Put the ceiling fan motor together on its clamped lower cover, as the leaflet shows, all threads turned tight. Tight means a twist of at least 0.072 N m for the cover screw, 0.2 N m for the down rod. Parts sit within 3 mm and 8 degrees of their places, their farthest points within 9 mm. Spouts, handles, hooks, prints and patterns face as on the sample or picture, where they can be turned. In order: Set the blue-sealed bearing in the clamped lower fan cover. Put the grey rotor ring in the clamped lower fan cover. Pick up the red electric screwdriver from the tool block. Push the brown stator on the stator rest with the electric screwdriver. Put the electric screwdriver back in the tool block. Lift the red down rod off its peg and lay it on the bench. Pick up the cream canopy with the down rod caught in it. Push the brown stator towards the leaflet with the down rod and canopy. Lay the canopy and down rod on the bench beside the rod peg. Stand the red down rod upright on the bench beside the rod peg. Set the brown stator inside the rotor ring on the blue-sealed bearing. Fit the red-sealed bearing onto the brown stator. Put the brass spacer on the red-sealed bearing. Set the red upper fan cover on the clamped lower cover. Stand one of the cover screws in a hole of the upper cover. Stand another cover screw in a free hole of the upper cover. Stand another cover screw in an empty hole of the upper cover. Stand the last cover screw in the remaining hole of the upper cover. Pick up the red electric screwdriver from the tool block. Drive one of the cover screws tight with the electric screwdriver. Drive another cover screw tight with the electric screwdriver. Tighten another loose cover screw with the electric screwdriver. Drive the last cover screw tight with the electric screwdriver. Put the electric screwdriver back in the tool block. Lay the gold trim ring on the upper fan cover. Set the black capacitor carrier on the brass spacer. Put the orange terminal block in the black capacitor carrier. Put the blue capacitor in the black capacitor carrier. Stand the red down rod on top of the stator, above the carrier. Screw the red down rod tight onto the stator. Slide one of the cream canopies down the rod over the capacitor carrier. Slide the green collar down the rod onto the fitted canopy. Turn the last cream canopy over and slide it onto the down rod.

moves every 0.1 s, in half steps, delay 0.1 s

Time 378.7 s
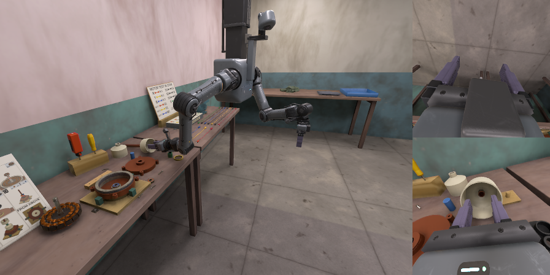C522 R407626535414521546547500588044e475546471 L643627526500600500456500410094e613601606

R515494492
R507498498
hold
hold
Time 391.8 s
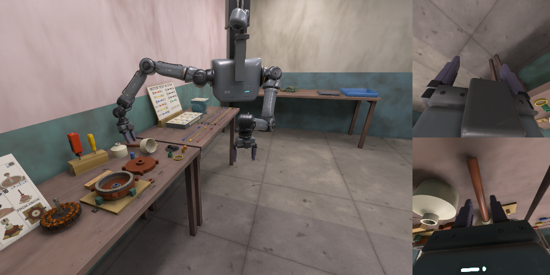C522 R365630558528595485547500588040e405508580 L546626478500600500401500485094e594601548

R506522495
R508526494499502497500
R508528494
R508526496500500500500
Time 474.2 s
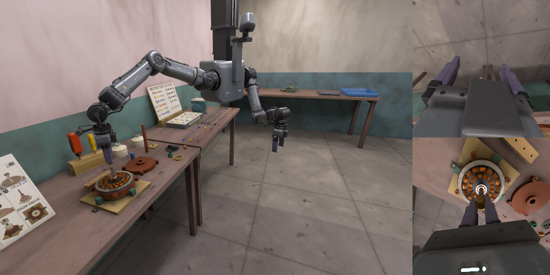C522 R390600434500600500466500594020e435502496 L605628513500600500435500424094e595603598

R500516500
R500518500
R500516500
R500512500
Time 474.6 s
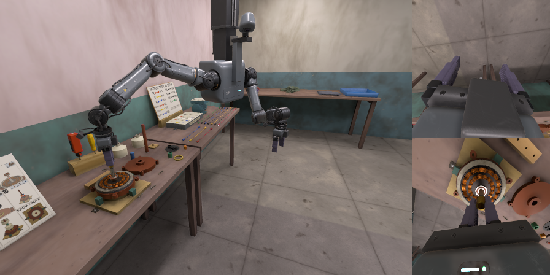C522 R390603434500600500466500594020e435504496 L605628513500600500435500424094e595603598

R500506500
R500502500
hold
hold
R500510500
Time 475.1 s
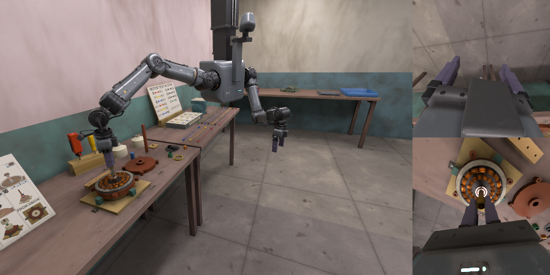C522 R390604434500600500466500594020e434504496 L605628513500600500435500424094e595603598

R500524500
R500536500
R500540500
R500536500
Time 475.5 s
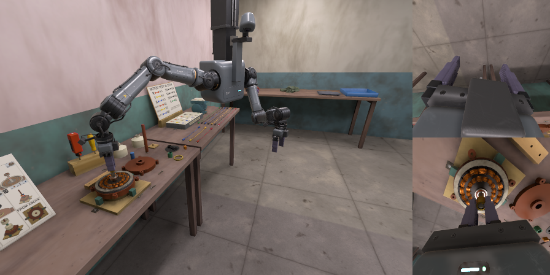C522 R390611434500600500466500594020e434509495 L605628513500600500435500424094e595603598

R500528500
R500518500
R500512500
hold
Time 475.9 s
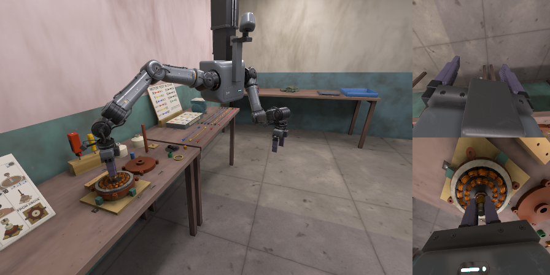C522 R390616434500600500466500594020e433512494 L605628513500600500435500424094e595603598

hold
hold
R502504501500500500513
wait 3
R500500500
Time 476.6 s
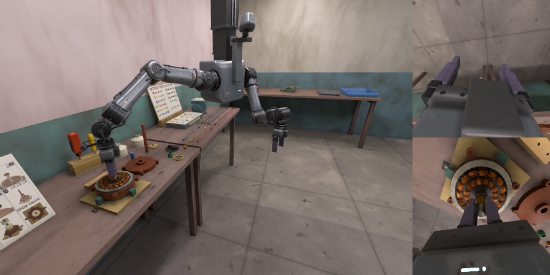C522 R391616434500600500466500594033e433512494 L605628513500600500435500424094e595603598

hold
R498486499
R500466500
R500448500
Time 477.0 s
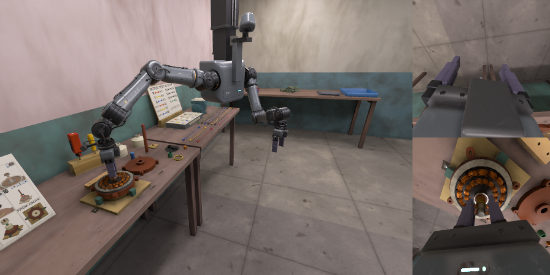C522 R390614434500600500466500594033e433510495 L605628513500600500435500424094e595603598

R500440500
R501438509501498498500
R504440528
R506464552500496500533
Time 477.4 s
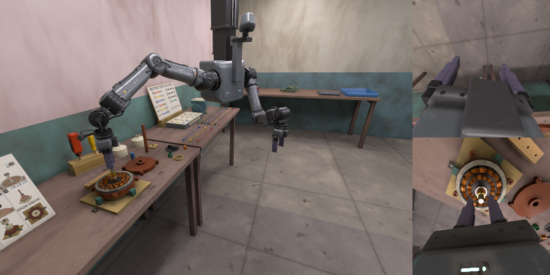C522 R391601436500600500465500594033e434499499 L605628513500600500435500424094e595603598

R512508575
R515540591502496501500
R514548595
R513546592500496500500
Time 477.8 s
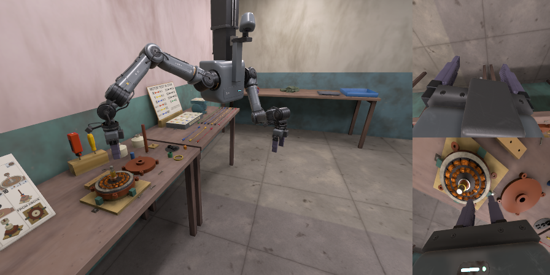C522 R393603453500600500463500593040e429491511 L605628513500600500435500424094e595603598

R513546590
R515546593501496498500
R515546593501496498500
R513546592500496500500
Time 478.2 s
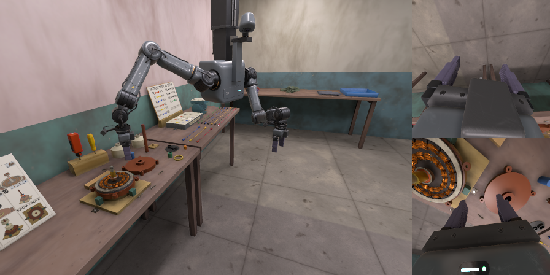C522 R396614473500600500460500592066e426489521 L605628513500600500435500424094e595603598

R513546592500496500500
R512544575500496500500
R506538546
R503528522
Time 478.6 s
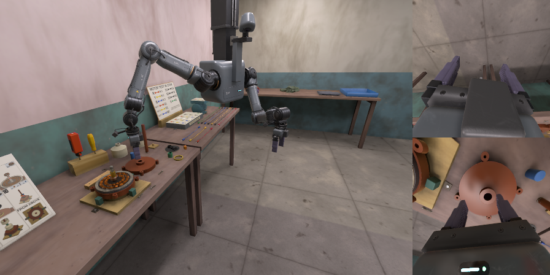C522 R399624491500600500458500591066e423490526 L605628513500600500435500424094e595603598

R501514509
R501506504
hold
hold
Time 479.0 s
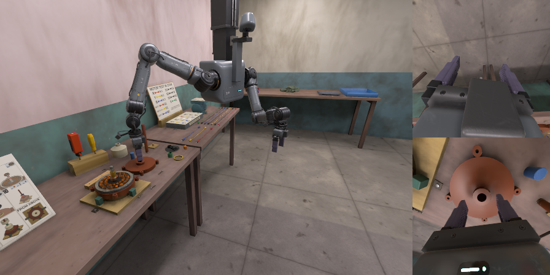C522 R399627493500600500458500591066e423491526 L605628513500600500435500424094e595603598

hold
R500508500
R499520502
R499530502
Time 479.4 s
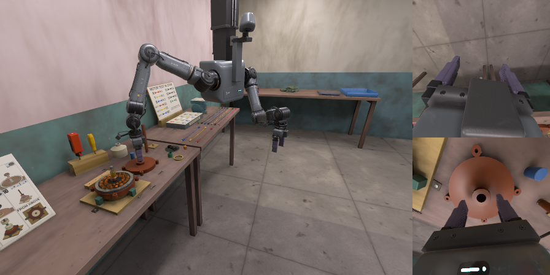C522 R399629493500600500458500591066e422493525 L605628513500600500435500424094e595603598

R499534502
R499530502
R500522500
R500512500
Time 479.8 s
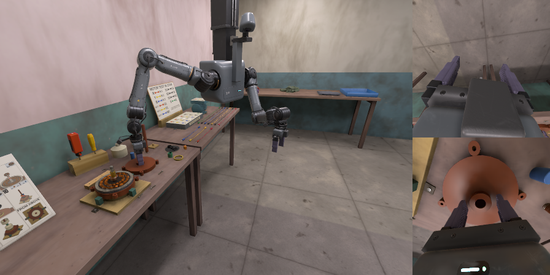C522 R399635494500600500458500591066e421498522 L605628513500600500435500424094e595603598

hold
hold
R500500500500500500460
R500500500500500500460
R500500500500500500460
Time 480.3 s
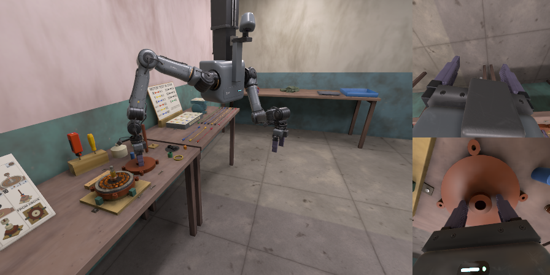C522 R399636494500600500458500591061e421498522 L605628513500600500435500424094e595603598

R500500500500500500460
R498500499500500500460
R498500499500500500490
R500500500500500500490
R500500500500500500490
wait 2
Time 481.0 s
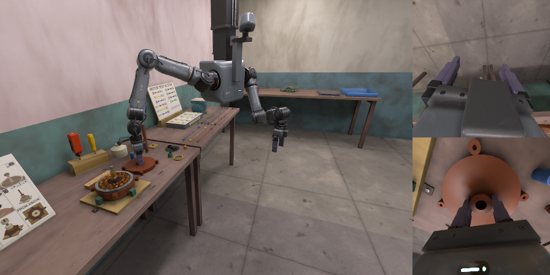C522 R399636494500600500458500591047e421498522 L605628513500600500435500424094e595603598

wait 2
R500484500
R500462500
R498430499
R498404499500498500500
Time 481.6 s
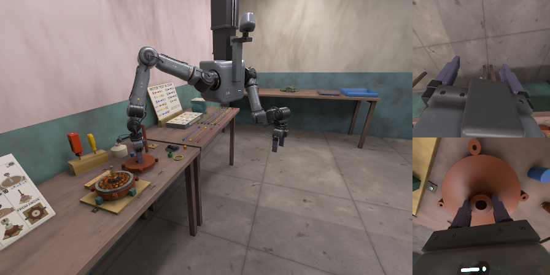C522 R399628494500600500458500591047e422492525 L605628513500600500435500424094e595603598

R497394495e530430539
R498398487
R494408465
R491420443500498500500
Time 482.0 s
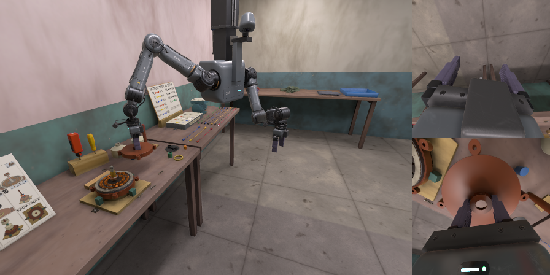C522 R399606490500600500457500590047e430478531 L605628513500600500435500424094e595603598

R488440420
R485458407
R485472401500498500500
R486476399
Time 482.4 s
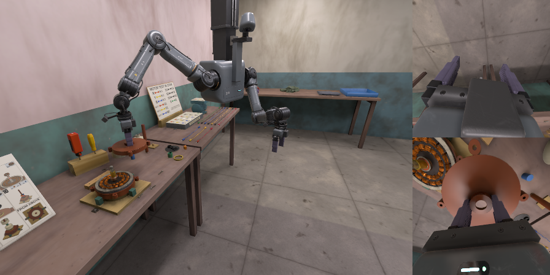C522 R396596471500600500455500590047e432478522 L605628513500600500435500424094e595603598

R485478401
R483476400
R483476400500498500500
R485480401
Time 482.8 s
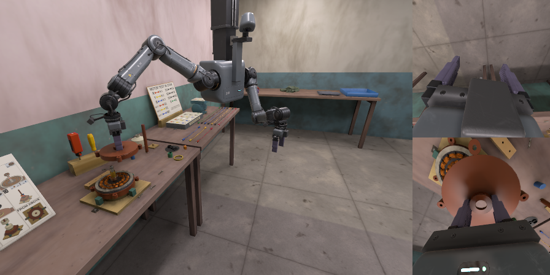C522 R393591449501600501455500589047e435486508 L605628513500600500435500424094e595603598

R488500412
R489518429497498501500
R493524462
R497518489
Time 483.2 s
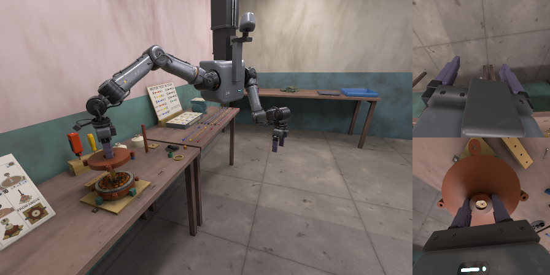C522 R391594434500600500454500589047e437497496 L605628513500600500435500424094e595603598

R498508499
R498502499
hold
hold
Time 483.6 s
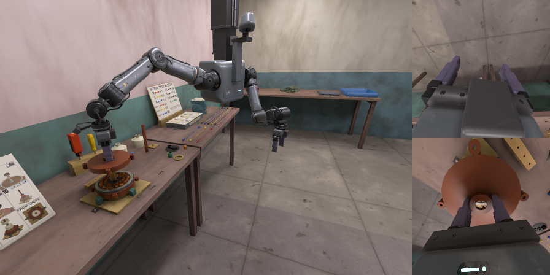C522 R390596434500600500454500589047e437498496 L605628513500600500435500424094e595603598

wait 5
R500500500
R501504503500502500500
R501512503
R500522500
R499534497
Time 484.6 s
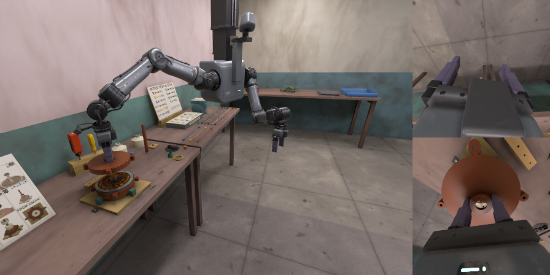C522 R391598434500600500454500589047e436500496 L605628513500600500435500424094e595603598

R498542499
R500546500
R500544500
R499540497
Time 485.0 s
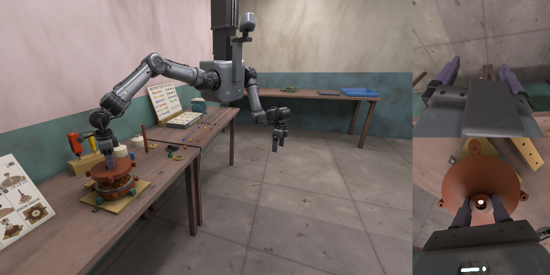C522 R391608434500600500454500589047e435506495 L605628513500600500435500424094e595603598

R499534497
R500524500
R500514500
R498506499
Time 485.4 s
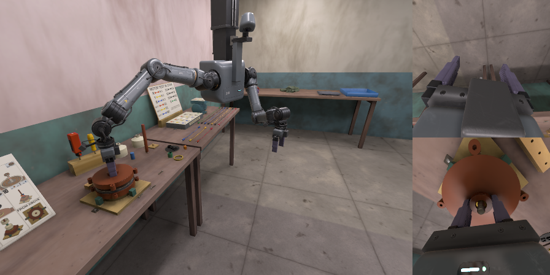C522 R391615434500600500454500589047e434511494 L605628513500600500435500424094e595603598

hold
hold
hold
R501500498
R501504498500498500500
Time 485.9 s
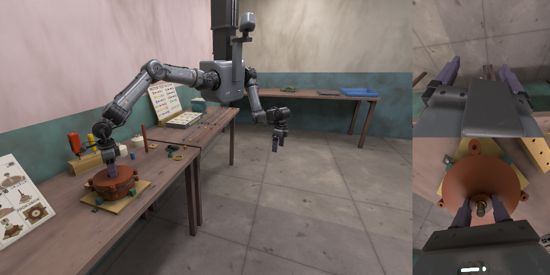C522 R391616434500600500454500589047e434511493 L605628513500600500435500424094e595603598

R500506500
R498506499
R500508500
R502510501
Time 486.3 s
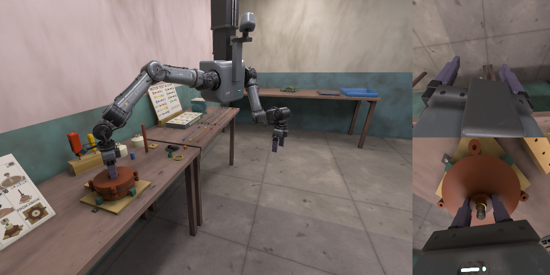C522 R391618434500600500454500589047e434512493 L605628513500600500435500424094e595603598

R503516503
R505522506
R506522506
hold
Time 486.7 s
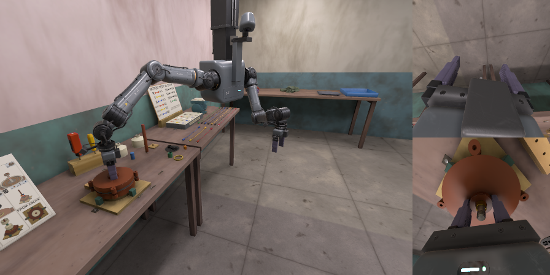C522 R391618434500600499454500589047e434512493 L604628513500600500435500424094e595603598

hold
R506528506
R508534507
R508534509
R508532509
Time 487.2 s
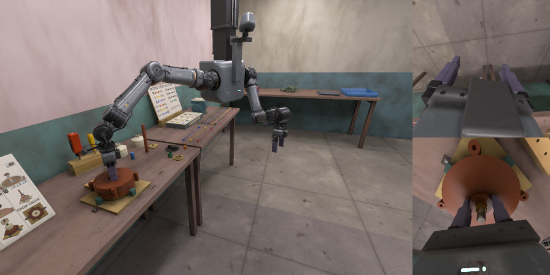C522 R390620434500600499454500589047e434514493 L604628513500600500435500424094e595603598

R510536509
R512540510
R511540512
R512538510
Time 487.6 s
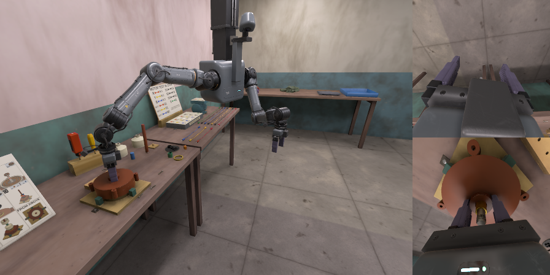C522 R390621434499600500455500589047e434514493 L604628512500600499435500424094e595602598

R510528509
R506518506
R505508504
R504500501
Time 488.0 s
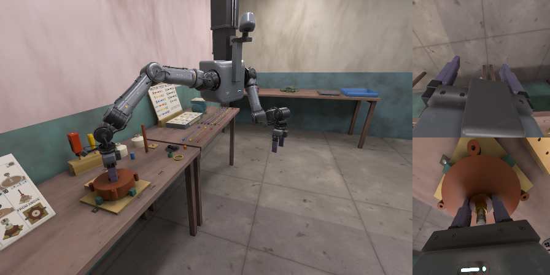C522 R390621434499600500454500589047e434514493 L605628513500600500435500424094e595603598

R502498501
hold
hold
hold
R504498501500502500500
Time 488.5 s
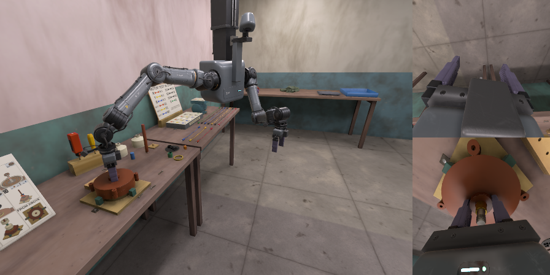C522 R391621434500600500454500589047e434514493 L605628513500600500435500424094e595603598

R506498502500506500500
hold
hold
R502498501
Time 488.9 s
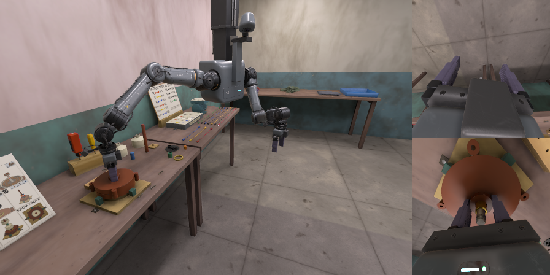C522 R391621434499600500456500590047e434514493 L605628513500600500435500424094e595603598

R500500500501500498513
hold
hold
hold
hold
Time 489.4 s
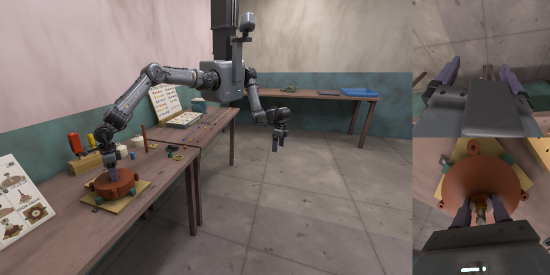C522 R391621434500600500456500590058e434514493 L605628513500600500435500424094e595603598

hold
R500496500
R500478500
R500456500
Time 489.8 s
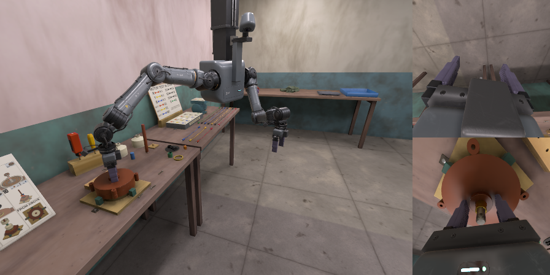C522 R391619434500600500456500590060e434513493 L605628513500600500435500424094e595603598

R501444498
R502444501499500502500
R513462512494496505500
R527484527489490507500
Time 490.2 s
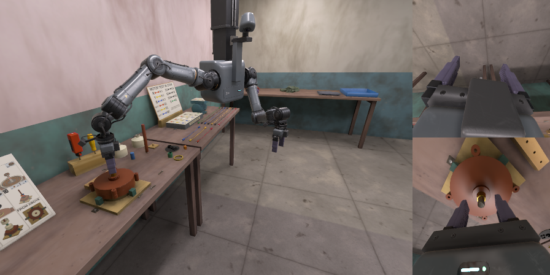C522 R392608435498600498455501589060e434503497 L605628513500600500435500424094e595603598

R540510544484484512500
R551528552478482516500
R556534556477480518500
R556534556477480518464
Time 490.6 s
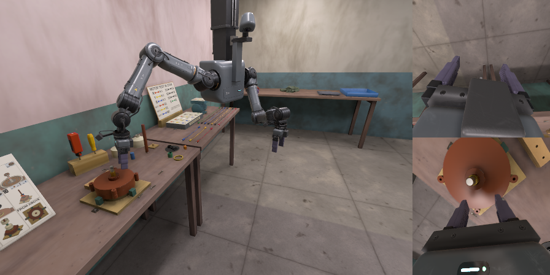C522 R402612446488598482443508582060e431490509 L605628513500600500435500424094e595603598

R556534554479480521500
R556534556478482522500
R554532555478482522500
R554532553480482523500
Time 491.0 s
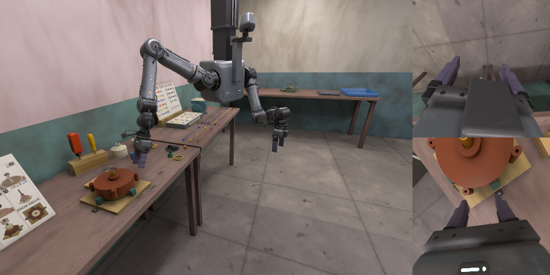C522 R415619458476590464430510571046e431487513 L605628513500600500435500424094e595603598

R554532553482482524500
R554532553482482524500
R554532555481482526500
R551530552481484526500
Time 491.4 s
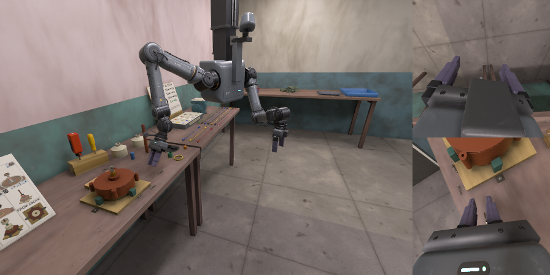C522 R427627470467579448420505559024e430495508 L605628513500600500435500424094e595603598

R535528536487490521500
R517526520492496512500
R506518508496498505500
R502510501497498503500
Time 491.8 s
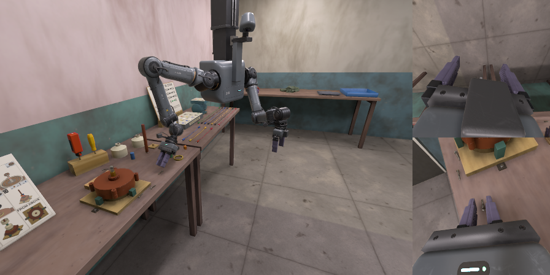C522 R432632476462571441416500555024e430507500 L605628513500600500435500424094e595603598

R500504500
hold
R501500498
hold
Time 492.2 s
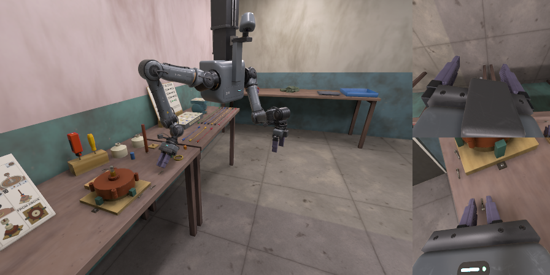C522 R432633476461570441416500555024e430509499 L605628513500600500435500424094e595603598

hold
hold
R502506501
R502514501500498500500
R502522501
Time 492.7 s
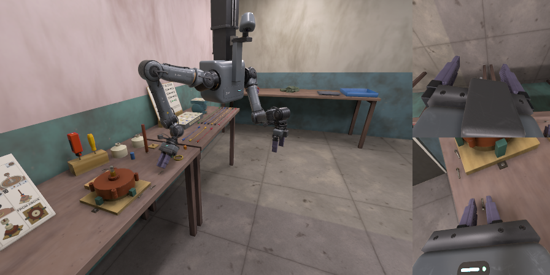C522 R433634476462570440416500554024e430511498 L605628513500600500435500424094e595603598

R500526500
R500524500
R499518502
R499510502
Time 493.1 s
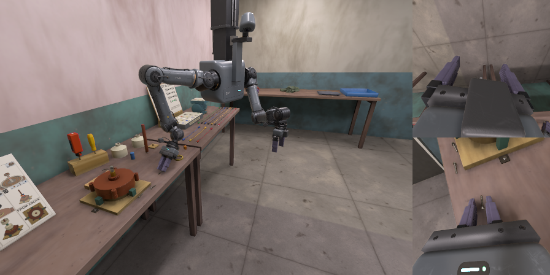C522 R433639476462571440416500554024e430516496 L605628513500600500435500424094e595603598

hold
hold
R500500500501500498476
hold
hold
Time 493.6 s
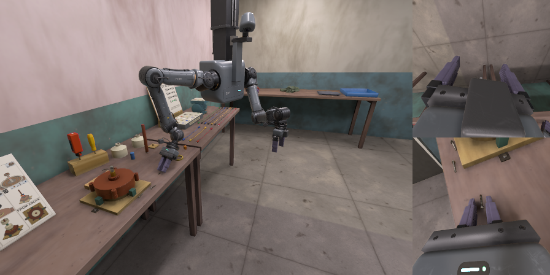C522 R433639476462571440416500554024e430516496 L605628513500600500435500424094e595603598

hold
hold
hold
hold
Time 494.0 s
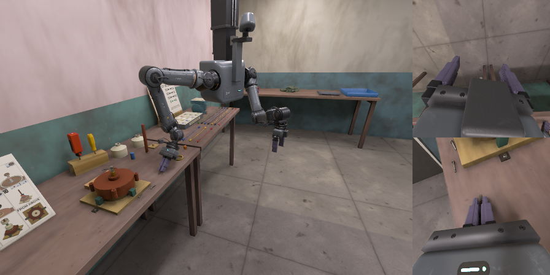C522 R433639476462571440416501554008e430516496 L605628513500600500435500424094e595603598

hold
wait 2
R500472500
R501442498
R497424495e495416541
